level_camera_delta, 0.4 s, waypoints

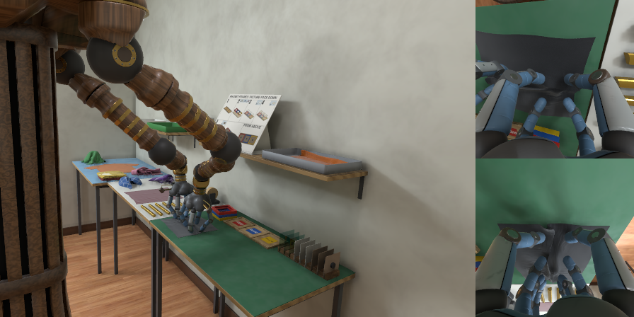R -181 600 1478, -13 98 17, -98 -15 16, 60, tips 0 -40 179, 40 0 179, 0 40 179, -41 0 179. L -254 598 1600, 12 98 -17, -98 15 16, 60, tips 0 40 179, 41 0 179, 0 -40 179, -40 0 179. Base. Camera 627, 1 17 98, 100 -5 0

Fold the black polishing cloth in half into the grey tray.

R499506500500500500499t500500500i500500500m500500500r500500500 L501506499500500500499i500500500m500500500r499501500 B500500500
